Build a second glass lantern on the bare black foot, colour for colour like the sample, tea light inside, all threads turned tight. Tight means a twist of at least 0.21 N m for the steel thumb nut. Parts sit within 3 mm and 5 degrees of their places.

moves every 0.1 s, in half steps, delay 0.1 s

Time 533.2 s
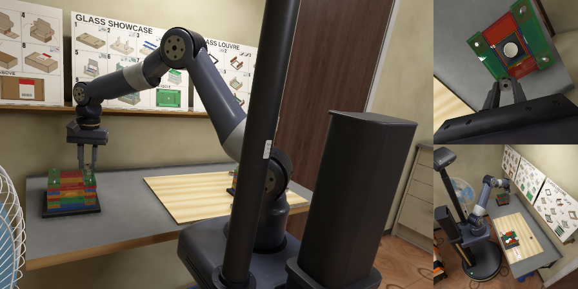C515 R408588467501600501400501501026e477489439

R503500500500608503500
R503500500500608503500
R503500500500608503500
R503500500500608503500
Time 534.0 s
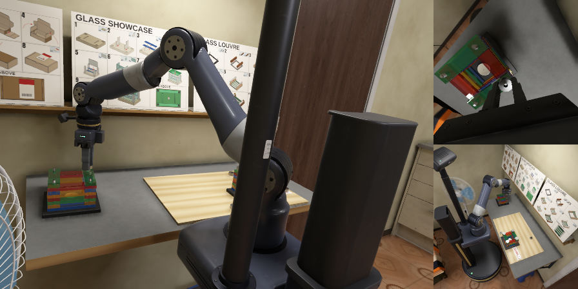C515 R408588467501600500496500600026e477489439

hold
hold
R503498500500500500510
hold
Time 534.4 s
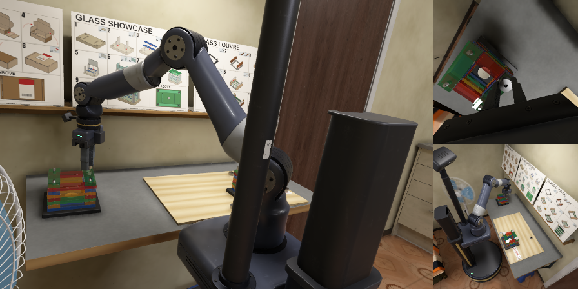C515 R408588467500600500504500600026e477489439

hold
hold
R503498500500490500500
R503498500500450500500
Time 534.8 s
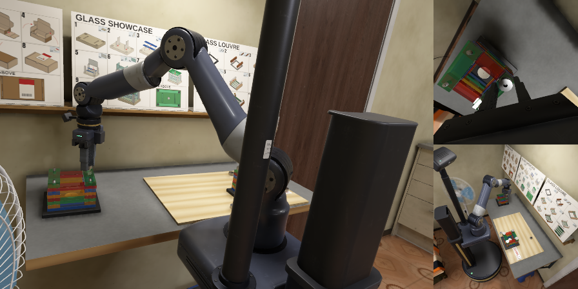C515 R408588467500600500503500600036e477489439

R501498499500410500500
R501498499501392501500
R503498500501390501500
R503498500500392500500
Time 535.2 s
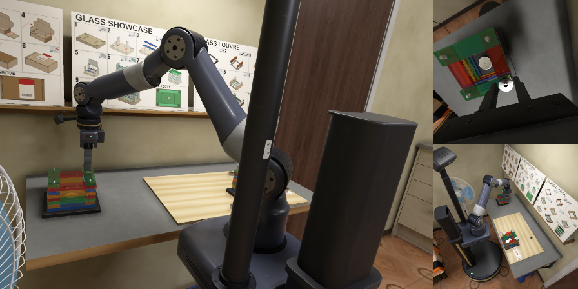C515 R408588467500600501440499580036e477489438

R503498500501394499500
R503498500501390499500
R503498500500390500500
R503498500500392500500
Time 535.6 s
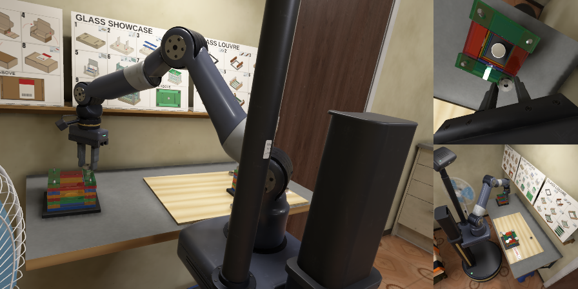C515 R408588467500600500401500510036e477489439

R503498500500392500500
R501498499501392499500
R503498500501392499500
R503498500500390500500
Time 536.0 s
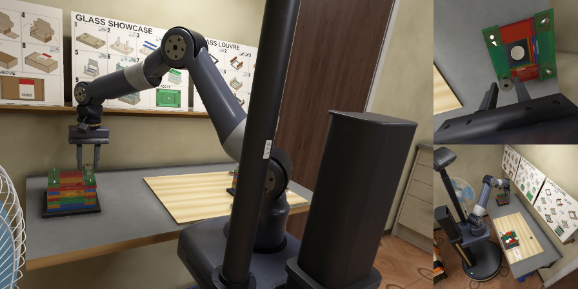C515 R408588467500600500418500442036e477489439

R501498501500392500500
R503498500501390501500
R501498499501390501500
R501498499501392499500
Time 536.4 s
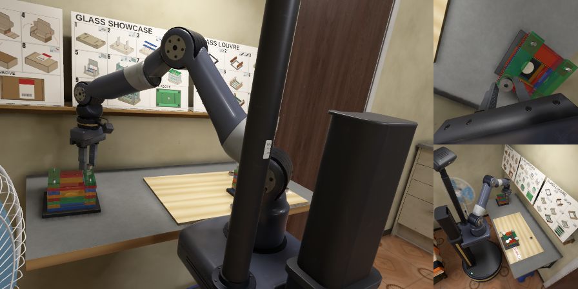C515 R408588467500600500498500400036e478489439

R503500500501392499500
R503498500500390500500
R503498500501390501500
R503498500503392500500
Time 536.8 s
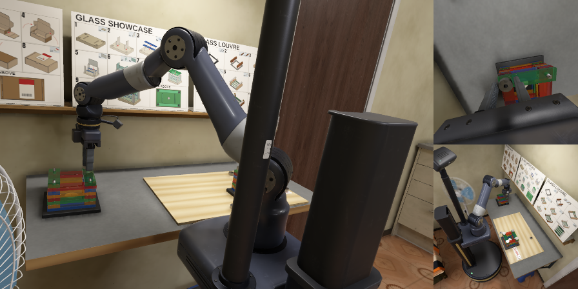C515 R408588467500600500572500431036e477489439

R503498500501390499500
R503498500500390500500
R503498500500392500500
R503498500501392501500
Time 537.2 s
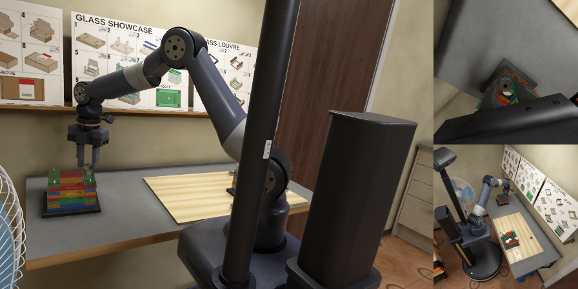C515 R408588467500600500600500507036e477489439

R501498499501402501500
R503498500500442500500
hold
hold
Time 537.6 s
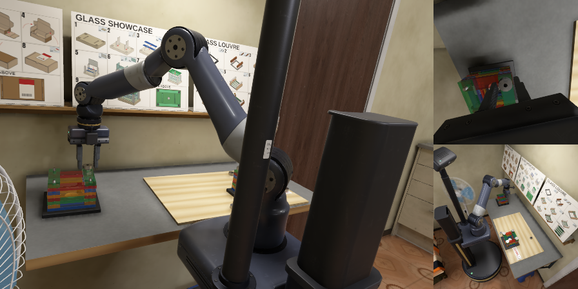C515 R408588467500600500580500560036e477489439

R501498499500500500481
hold
hold
hold
